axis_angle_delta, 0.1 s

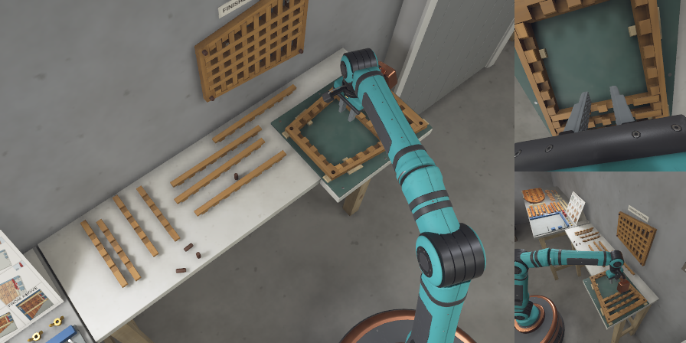R 715 -374 92, 1 0 -100, 99 -12 1, 31. Camera 268 433 1419, 33 -32 -89, -70 -71 -1

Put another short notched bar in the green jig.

position: 1.8 6.9 0.3; rotation: 0.99 0.04 0.15 0.2
